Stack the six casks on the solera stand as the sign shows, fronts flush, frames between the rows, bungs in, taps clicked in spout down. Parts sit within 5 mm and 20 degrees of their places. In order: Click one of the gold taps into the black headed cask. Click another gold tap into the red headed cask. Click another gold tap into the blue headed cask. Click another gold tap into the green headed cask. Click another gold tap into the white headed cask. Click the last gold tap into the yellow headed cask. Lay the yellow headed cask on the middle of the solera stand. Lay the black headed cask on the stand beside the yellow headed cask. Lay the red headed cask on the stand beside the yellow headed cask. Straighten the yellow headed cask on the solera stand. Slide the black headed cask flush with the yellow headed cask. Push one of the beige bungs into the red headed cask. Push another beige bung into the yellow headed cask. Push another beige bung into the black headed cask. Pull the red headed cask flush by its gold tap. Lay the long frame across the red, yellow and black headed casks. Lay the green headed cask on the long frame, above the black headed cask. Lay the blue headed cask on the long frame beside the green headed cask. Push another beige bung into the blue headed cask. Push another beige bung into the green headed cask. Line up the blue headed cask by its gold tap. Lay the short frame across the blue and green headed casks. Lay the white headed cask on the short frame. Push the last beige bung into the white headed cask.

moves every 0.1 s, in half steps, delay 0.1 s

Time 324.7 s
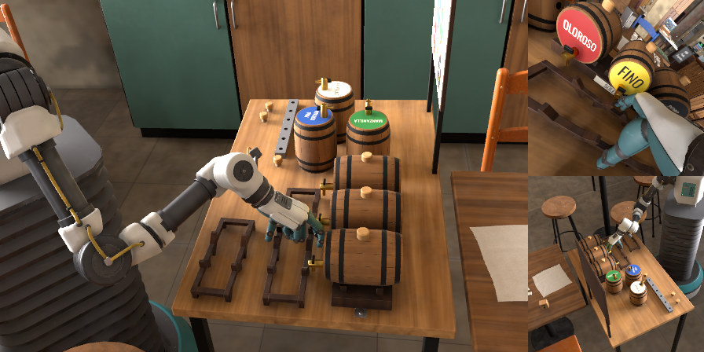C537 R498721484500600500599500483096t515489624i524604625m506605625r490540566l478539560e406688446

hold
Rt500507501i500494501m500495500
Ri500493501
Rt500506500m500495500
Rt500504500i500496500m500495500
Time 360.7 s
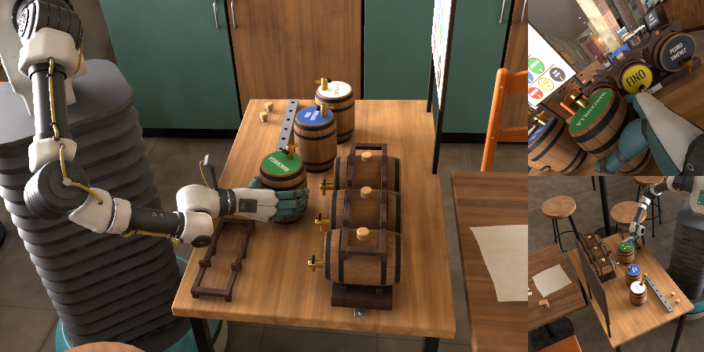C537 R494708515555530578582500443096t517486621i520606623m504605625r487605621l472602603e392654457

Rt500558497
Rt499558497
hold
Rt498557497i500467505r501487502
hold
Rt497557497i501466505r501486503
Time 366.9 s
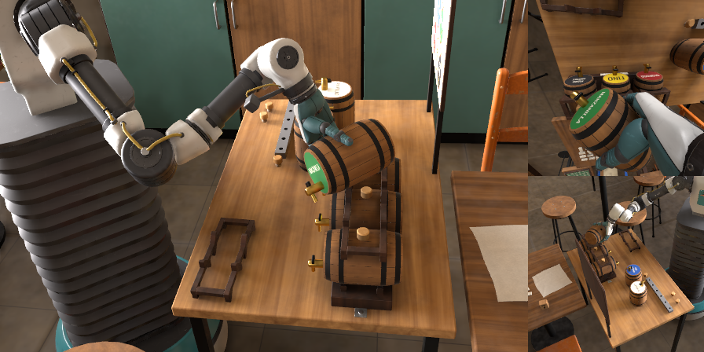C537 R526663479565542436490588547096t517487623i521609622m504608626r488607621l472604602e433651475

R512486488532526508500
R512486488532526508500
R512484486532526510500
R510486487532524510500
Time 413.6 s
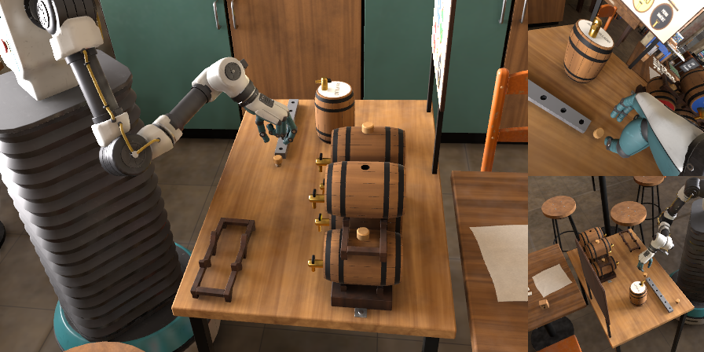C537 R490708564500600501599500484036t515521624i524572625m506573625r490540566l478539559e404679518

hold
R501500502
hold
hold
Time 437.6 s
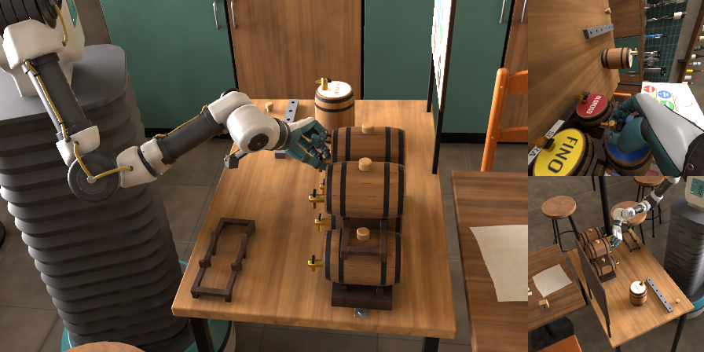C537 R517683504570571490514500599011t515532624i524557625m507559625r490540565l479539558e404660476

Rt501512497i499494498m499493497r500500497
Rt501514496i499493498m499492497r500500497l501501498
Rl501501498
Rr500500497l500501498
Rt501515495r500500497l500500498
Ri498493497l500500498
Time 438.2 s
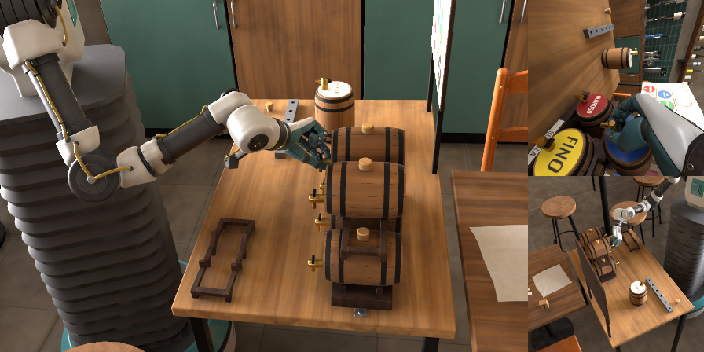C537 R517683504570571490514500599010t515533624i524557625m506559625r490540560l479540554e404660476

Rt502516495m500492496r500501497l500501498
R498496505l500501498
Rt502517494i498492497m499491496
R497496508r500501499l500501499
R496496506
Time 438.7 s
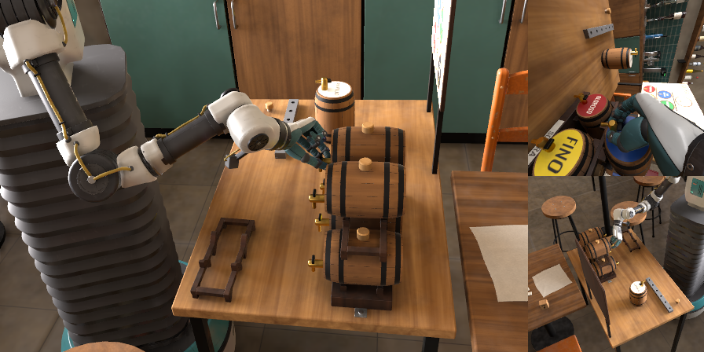C537 R517683504570571490514500599010t515533624i523557625m506559625r490541557l478541551e404661476

Rt502518494r500502499
hold
Ri499491497m500490496
Rt502519493
Rm500490495
Ri498491496
R494496502
hold
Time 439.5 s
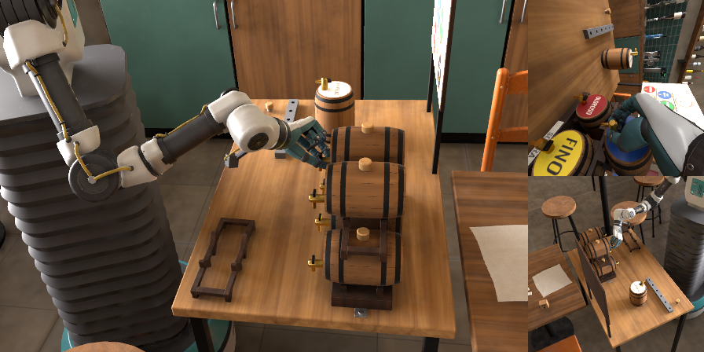C537 R517683505570571490514500599010t515533624i524557625m506559625r490543556l478542551e404661477

Rt501515496i499493498m500492497
Rt500505499i500498499m500497499
Rt500499500i500501500m500501500
Rt500497500i500503500m500503500
Rt500495500i500505500m500505500
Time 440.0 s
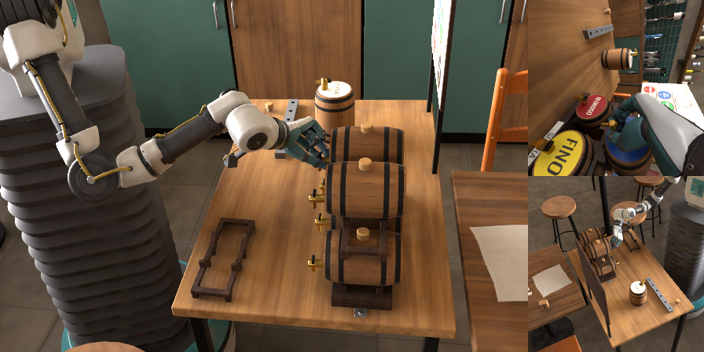C537 R516683505570571490514500599013t515532624i524558625m506560625r490543556l478542551e404661476

Rt500492500i500510500m500509500r500500503l501498502
Rt500495500m500507500r500499504l501497504
Ri500505500m500504500r500498507l500499504
Rr500499504l500499503
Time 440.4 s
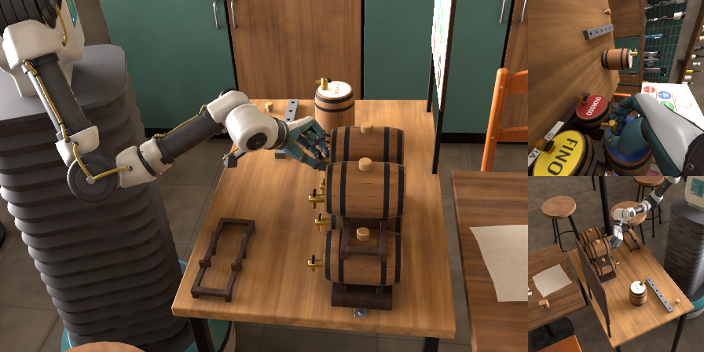C537 R516683505570571490514500599028t515525624i524568625m506568625r490542559l479540554e404661476

Rr499501503
Rr500500502l500500502
Rr500500502l500500502
hold
Rr500500502l500500502
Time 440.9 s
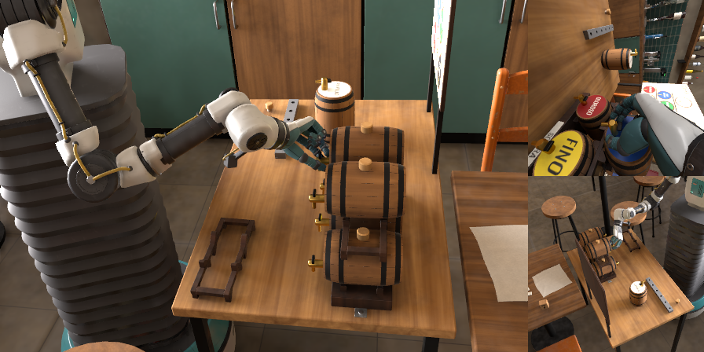C537 R516683505570571490514500599029t515525624i524568625m506569625r490541564l478539557e404661476

Rr500499501
Rr500499501
R489486505l501500501
R473470507
R457458507t500488500i500513500m500512500
R452456505501502502500t500476500i500524500m500524500
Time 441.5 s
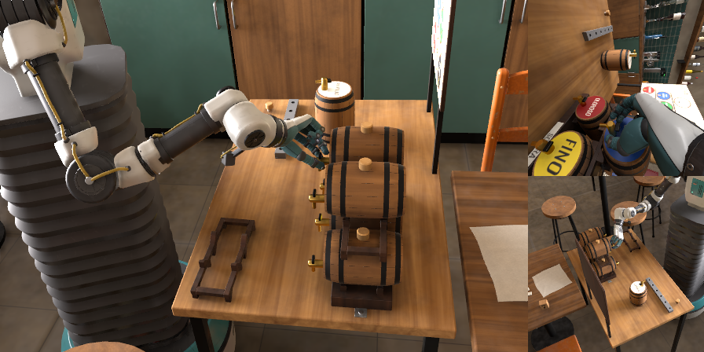C537 R513680505570571490514500599029t515525624i524568625m506569625r490540566l479539559e401660473

R457470501504510505500t500466499i500534500m500534500
R467492494508520508500t500475499
R469510489513528510500
R465514484514532514500
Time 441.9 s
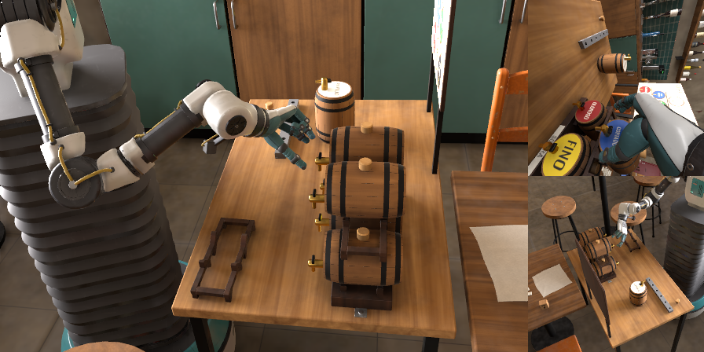C537 R506676505567573488520498598094t515493624i524602626m506601626r490540566l479539559e397659470

R462512481516534513500
R462512481516536513500
R462516481516538513500
R464518480514536514500
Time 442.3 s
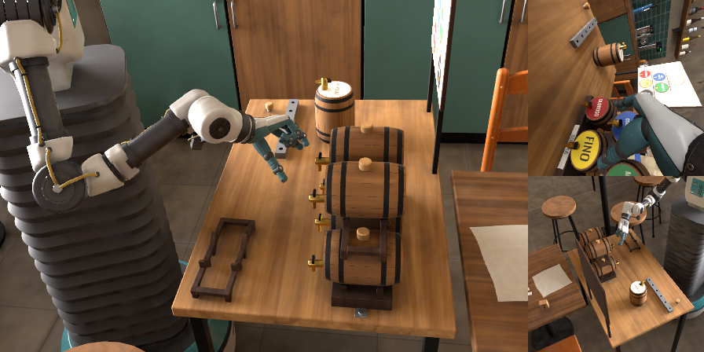C537 R498680500556581481545490589096t515490624i524602625m506605625r490540566l479539559e387659467

R463518479516536513500
R465518478516536513500
R463520479516538513500
R465520478516538513500
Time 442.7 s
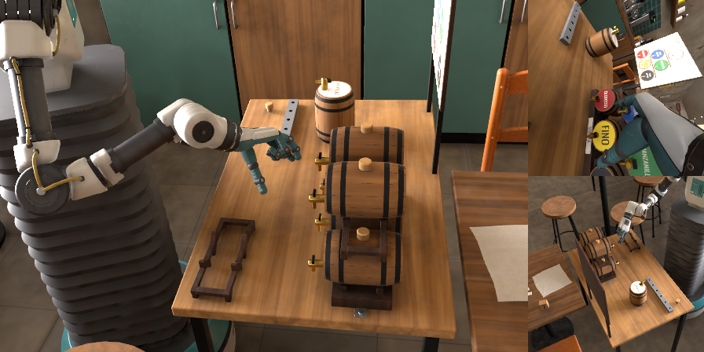C537 R491684495544587478566486574096t515490624i524602625m506605625r490540566l479539559e380658465

R463520479516536513500
R465520478516536513500
R463522479516536513500
R463522479516538513500
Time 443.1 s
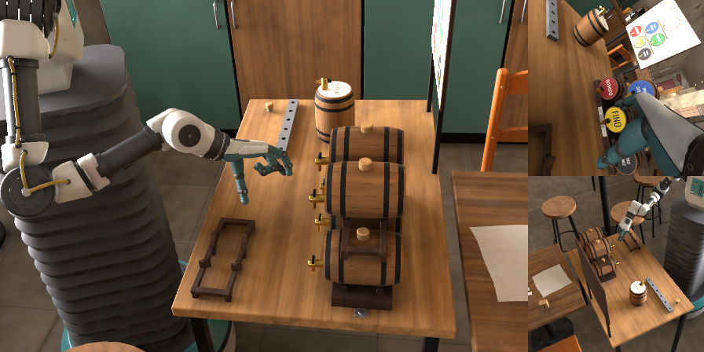C537 R484688491532592479581485557096t515490624i524602625m506605625r490540566l479539559e375657463

R463520479515538511500
R465520478515538511500
R465522478515536511500
R464524476515536511500
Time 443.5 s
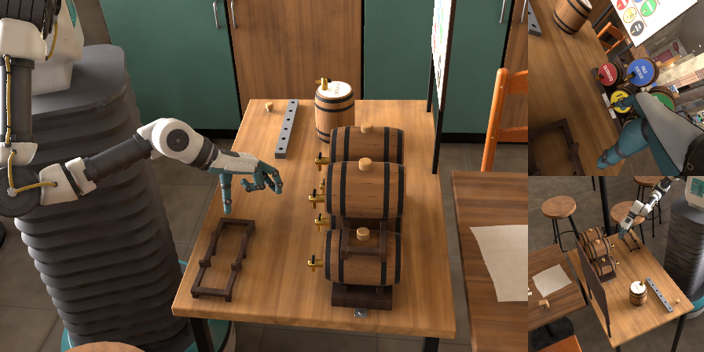C537 R476693486519597484594487530096t515490624i524602625m506605625r490540566l479539559e368654461

R462524477515538511500
R463524479515538511500
R463526479515538511500
R463530479515538509500
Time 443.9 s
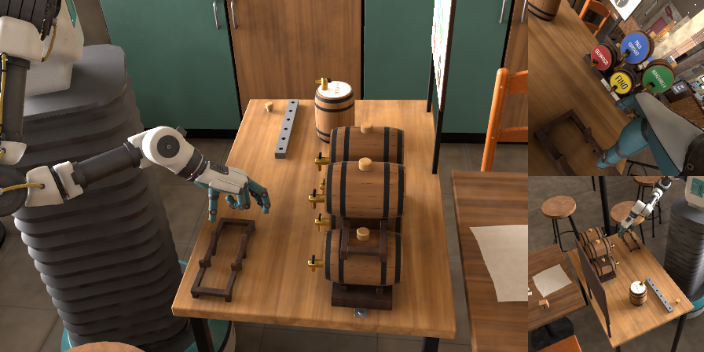C537 R469698482509599490599491508096t515490624i524602625m506605625r490540566l479539559e364651458

R466528480513536510500
R466524482512532508500
R477526486509524507500
R487536495
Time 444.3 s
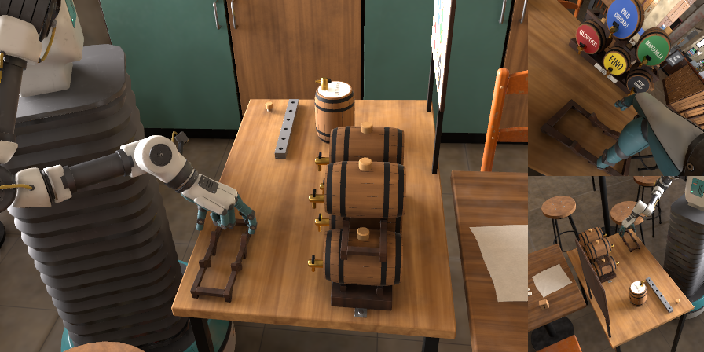C537 R461704477501600499598498481096t515490624i524602625m506605625r490540566l479539559e360648456

R496536502501506502500
R499522503
hold
hold
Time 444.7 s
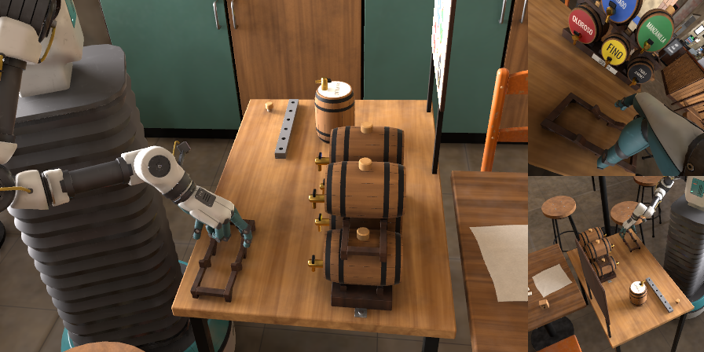C537 R459710477500600500597500477096t515490624i524602625m506605625r490540566l479539559e358652461

hold
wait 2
R503496503
R504498505
hold
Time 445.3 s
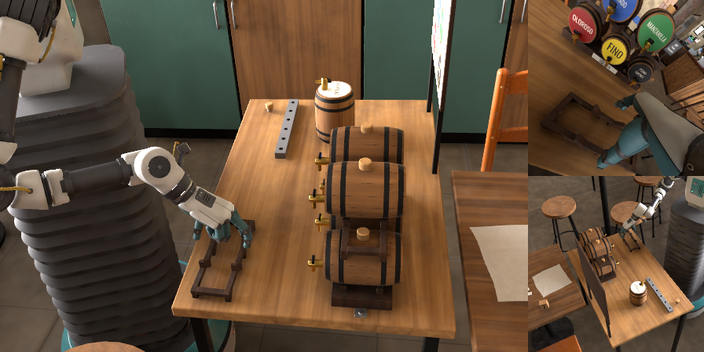C537 R460709477500600500597500477096t515490624i524602625m506605625r490540566l479539559e358652461

hold
R503498501
hold
R501500502
R499516503500498500500
R497534503
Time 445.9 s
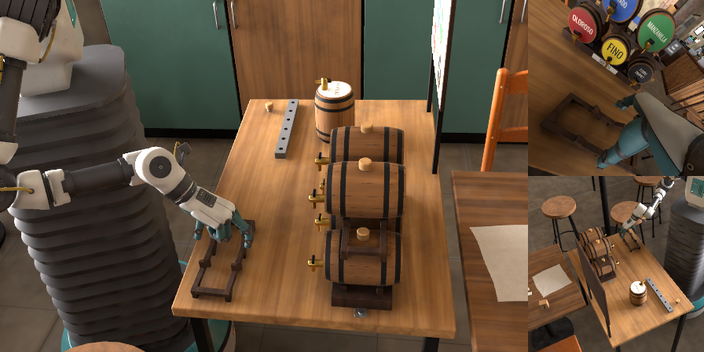C537 R460710477500600500597500477096t515490624i524602625m506605625r490540566l479539559e359652461

R497546503
R499546503
R501536502500498500500
R501522502
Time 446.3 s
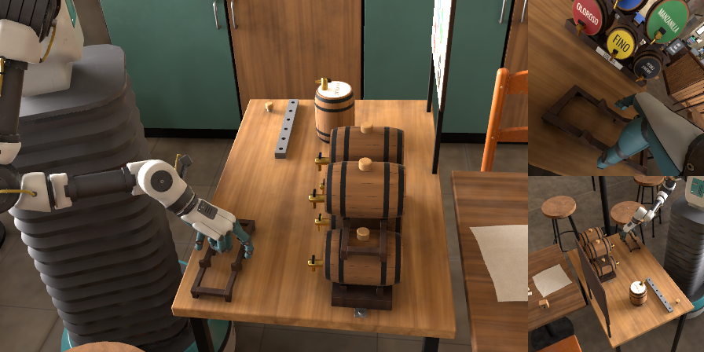C537 R459719477500600500598500478096t515490624i524602625m506605625r490540566l479540559e357656467

hold
R501502502
hold
Rt500507501i500497500m500495500
Ri500497500
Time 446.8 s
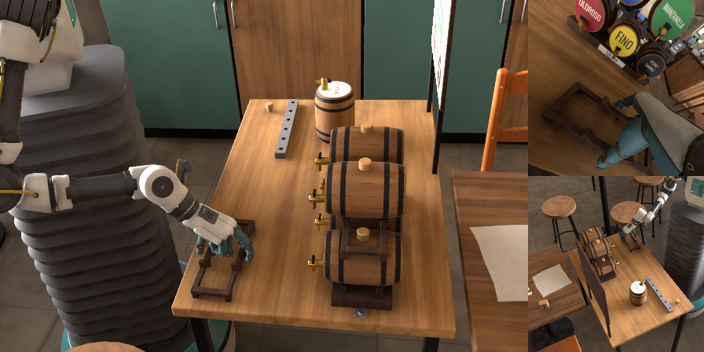C537 R459721477500600500598500479096t515490624i524602625m506605625r490540566l479540559e357657469

Ri500498500
Rt500504500i500502499m500495500
Rt500504500i500507498m500495500
Rt500499500i500508498m500495500
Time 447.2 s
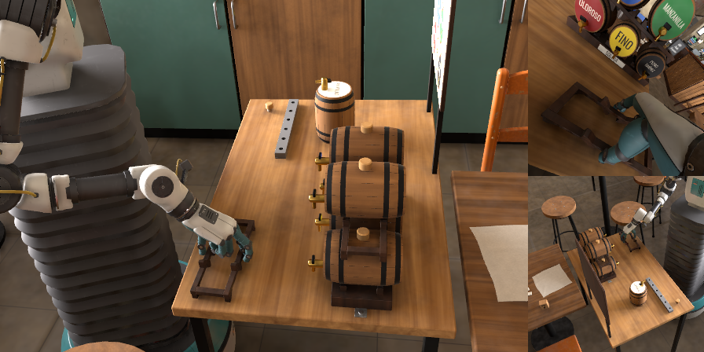C537 R459721477500600500598500479084t515498625i523597627m506597625r490540566l479539559e357657469

Rm500495500
Rt500501500m500499500
Rt501514501i500496501m500496500r500500499l500500499
Rt501526501i499489503m500491500r500500497l500500497
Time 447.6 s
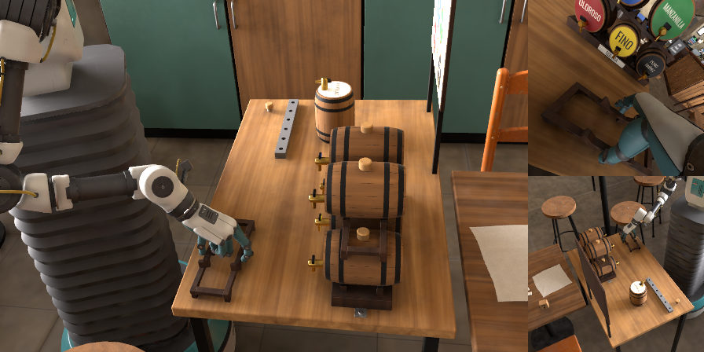C537 R459721477500600500598500479087t515497625i524603625m506594625r490540566l479539559e357657469

Rt501531499i499486503m500485499
Rt500527499i499489502m500482498r500500497
Rm500481498r500500497l501501498
Rl501501498
Ri500491502r500500497l501501498
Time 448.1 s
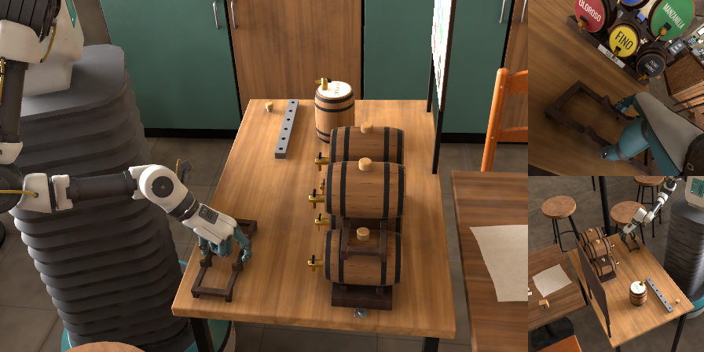C537 R459721477500600500598500479079t515503625i523597627m506596625r490540561l479540555e357657469

Rr500500497l500500498
hold
R501494502r500501497l500500498
R501472502
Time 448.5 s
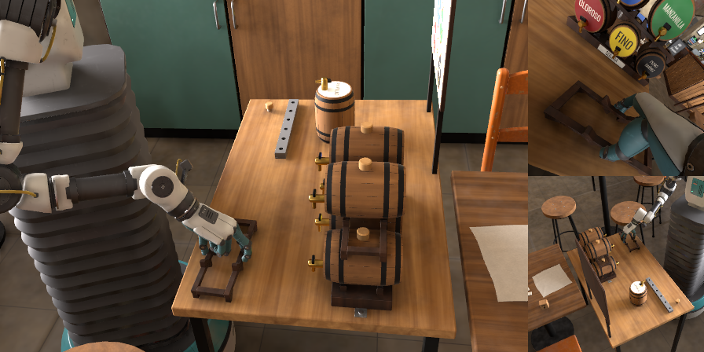C537 R459721477500600500598500479079t515503625i523597627m506595625r491540558l479540553e357657468

R505444502
R520424507r499501499l500501499
R538416514
R557406522498498501500
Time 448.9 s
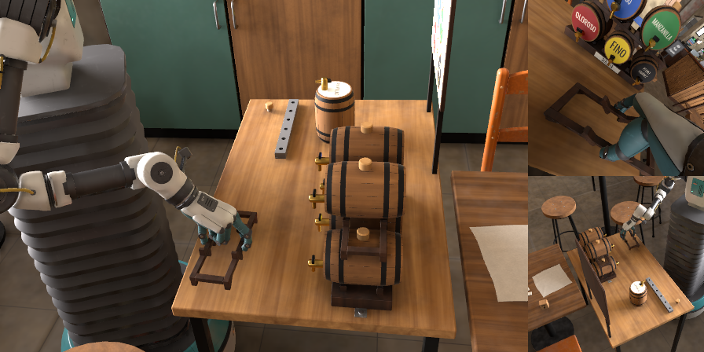C537 R462709478500600500598500479079t515503625i523597627m506595625r490542556l478541551e361653462

R568400523496496502500t499527499r500502499
R573396524
R575396523497496499500
R573396524499496498500
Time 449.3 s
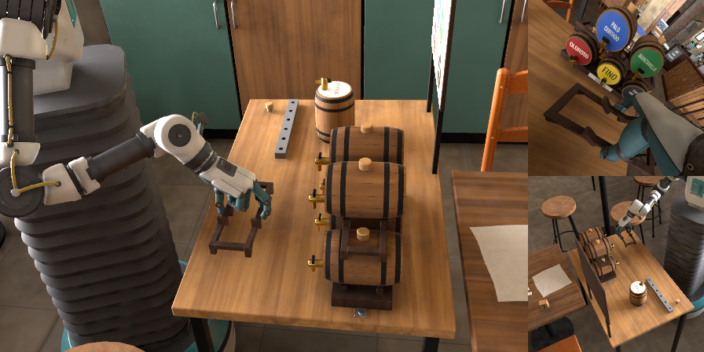C537 R475690482500600498598500481079t514502625i523597627m506595625r490543556l478542551e376656461

R572396522499496498500
R573396519499496498500
R573396519499494498500
R577396518501494497500
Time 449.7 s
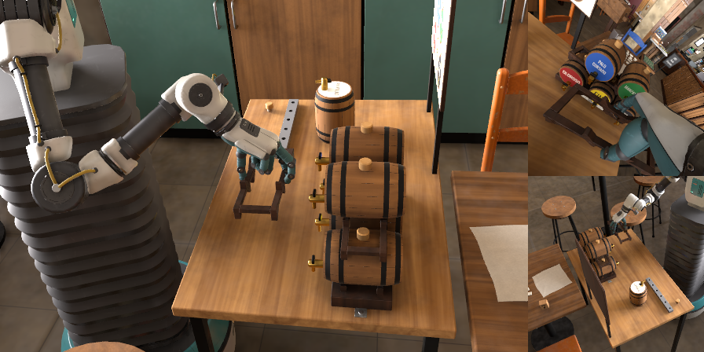C537 R488673485501600498599498483079t514502625i523597627m506595625r490543556l478542551e391657465

R580400514
R586406509502498499500
R593414505
R604428500502500499500t502527499m500482499
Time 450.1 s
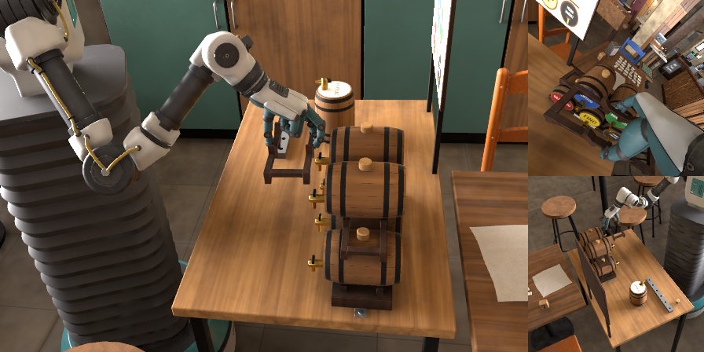C537 R503654487502600499599498486079t514502625i523597627m506595625r490543556l478542551e414656475

R611442497502502499500
R616460493500504500500
R615474491
R598488491500502500500
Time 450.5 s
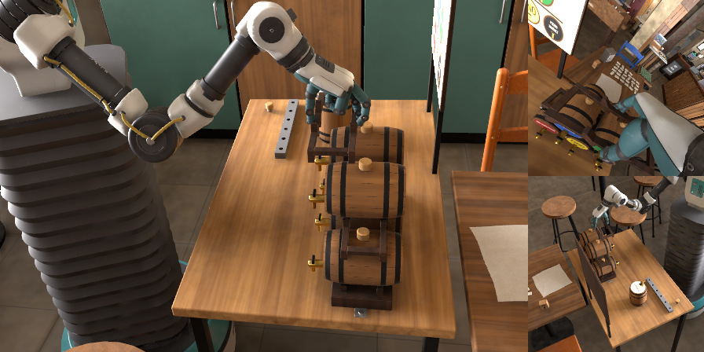C537 R528644486500600500599500485079t515502625i523597627m506595625r490543556l478542551e440643491

R575500493500502500500
R539520495
R514536498
R499532498
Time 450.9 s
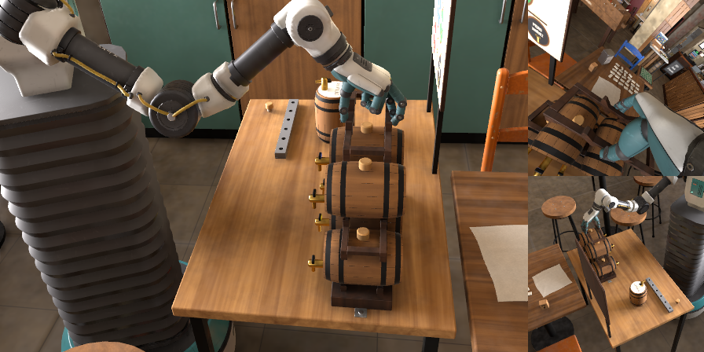C537 R538648485499600501599501484079t515502625i523597627m506595625r490543556l478542551e445638495

R496514502
hold
hold
hold
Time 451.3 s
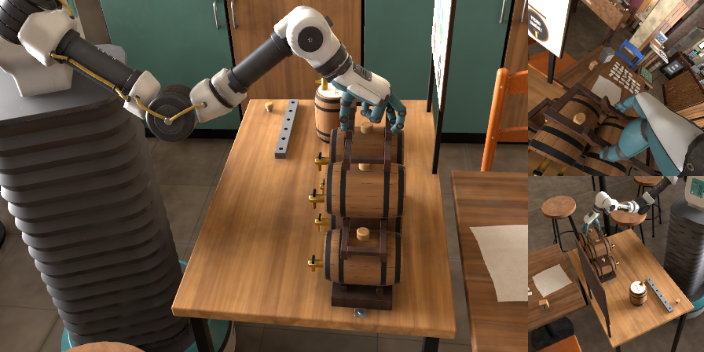C537 R538650485500600501599500484079t515502625i523597627m506595625r490543556l478542551e444639495

R498496501
R496498502
R492512501503500497500
R486528502507500495500
R487542499
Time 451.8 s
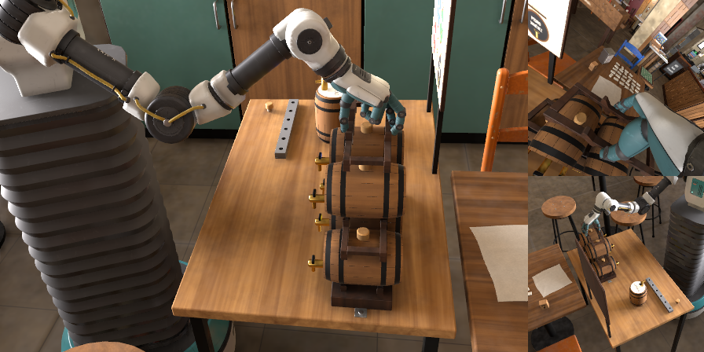C537 R538653485502600502599499484079t515502625i523597627m506595625r490543556l478542551e442642493

R493540499
R496530502
R497516503
R497504503
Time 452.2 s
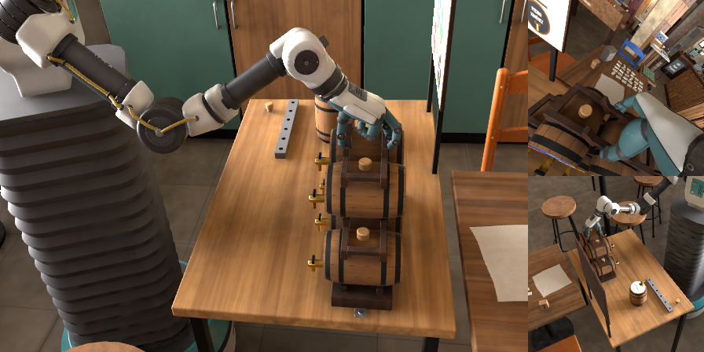C537 R537660485502600504599498484079t515502625i523597627m506595625r490543556l478542551e439645492

hold
hold
R498498501t500514500i500496501m500491500
Rt500499500i500501500m500499500
Rt500498500i500502499m500502500
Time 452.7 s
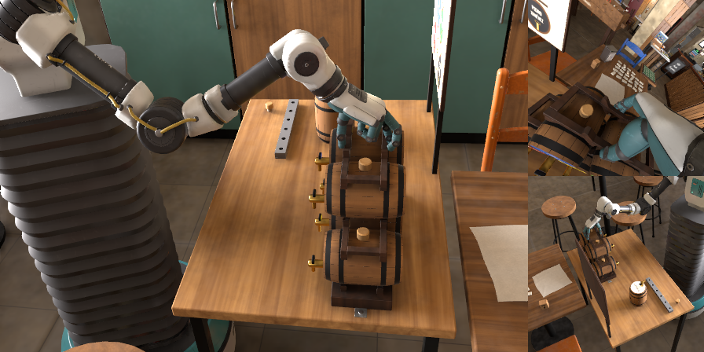C537 R537660485502600504599499484081t515500625i523597627m506596625r490543556l478542551e439645492

Rt500496501m500504500
Rt500491499i500503499m500511500r500499502l500499501
Rt500490498i500508498m500509500r500496503l500499504
Rt500492498i500511497r500499505l500499503
Rt500496499i500508498r500499503l501499505
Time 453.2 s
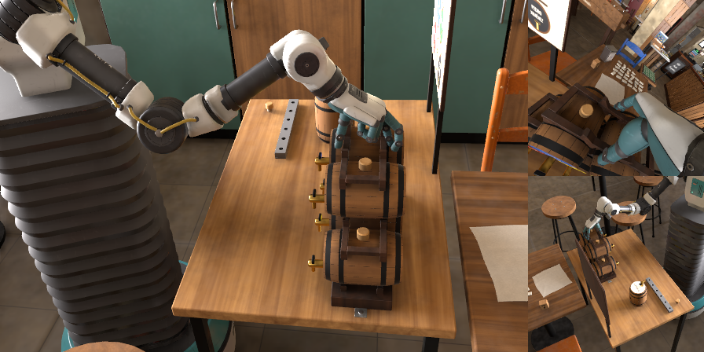C537 R537660485502600504599498484096t515491624i523600626m506605626r490541558l478541553e439645492

Rr500501505l500500503
Rr500499505l500500503
Rr500499505l500500502
Rr500500502
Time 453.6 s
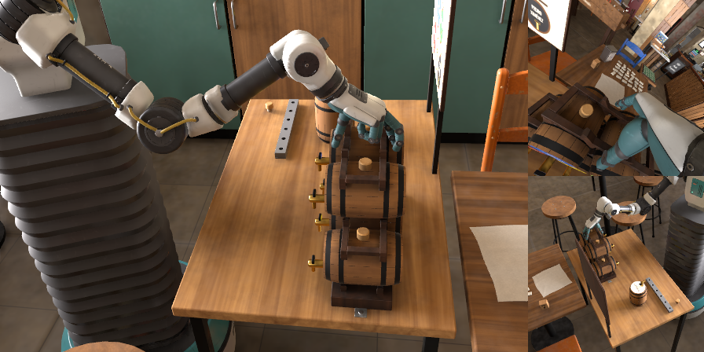C537 R537660485502600504599498484096t515488623i523604625m506606626r490540564l478540557e439645492

Rr500500501
Rl501499501
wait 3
R494494502
hold
hold
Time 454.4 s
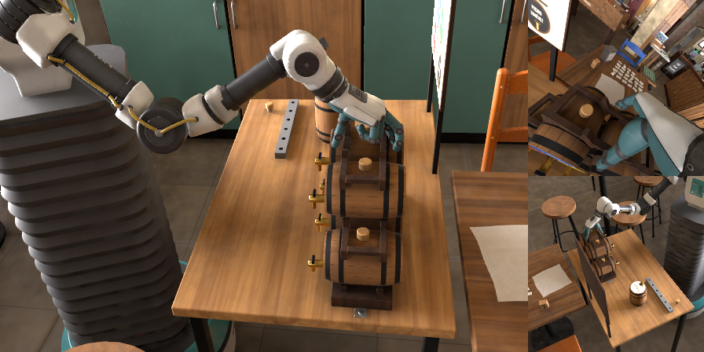C537 R537660485502600504599498484096t515488623i523604625m506606626r490540566l479539559e439645492

R496496502
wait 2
R504498500
R511498500
R513498499
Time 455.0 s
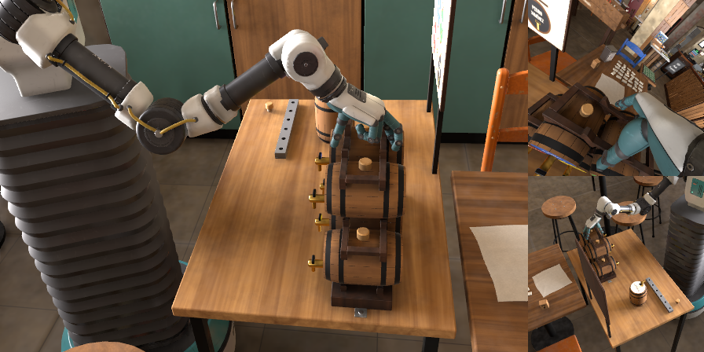C537 R537660485502600504599498484096t515488623i523604625m506606626r490540566l479539559e439645492

R509496501
R504496500
R503496501
hold
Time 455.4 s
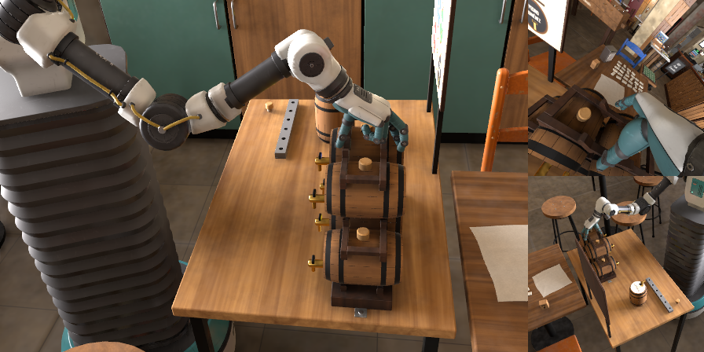C537 R539660484502600504599499484096t515488623i523604625m506606626r490540566l479539559e441643493

hold
hold
R490474502
R483454505
R481444506
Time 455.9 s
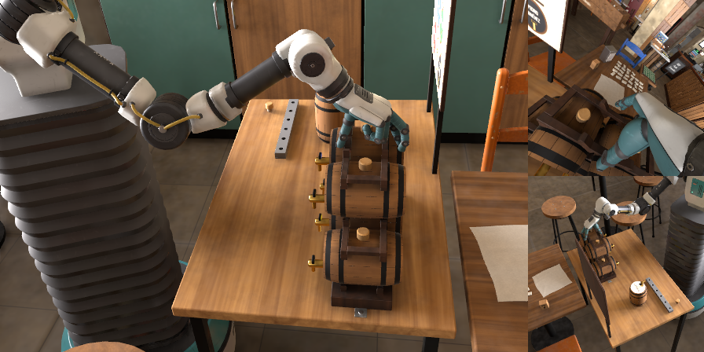C537 R539658484502600504599498484096t515488623i523604625m506606626r490540566l479539559e441643492

R484454509500496500500
R495468515499488498500
R504482520499480498500
R507490523499476498500
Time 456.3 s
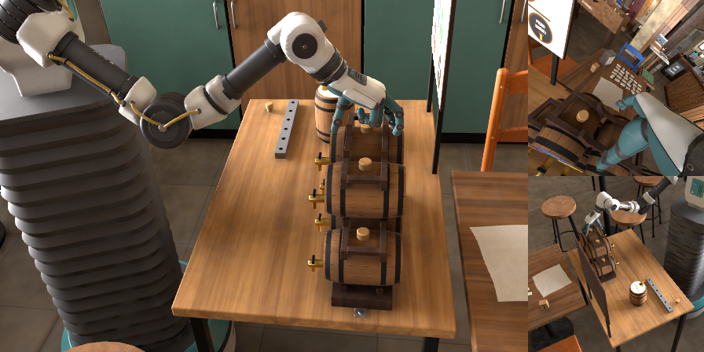C537 R537651486503600503599498487096t515488623i523604625m506606626r490540566l479539559e442642492

R504492520499478498500
R501492513
R499494507
hold
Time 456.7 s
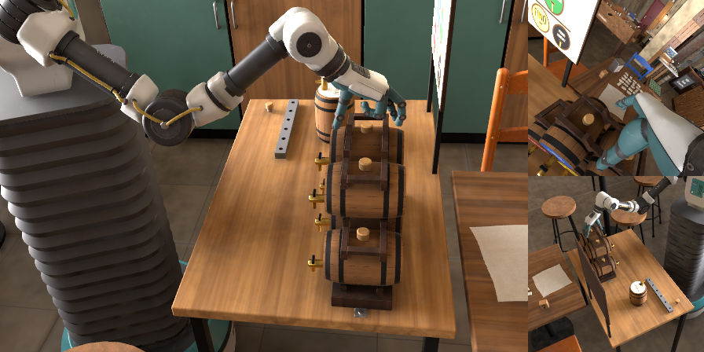C537 R538650489503600503600497500096t515488623i523604625m506606626r490540566l479539559e443641492

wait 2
Ri500503499
Rt500494498i500510496m500505498r500500504l500500502
Rt500485492i499519489m499513492r498509529l500500516
Rt499479487i498521486m498516489r495543548l497520540
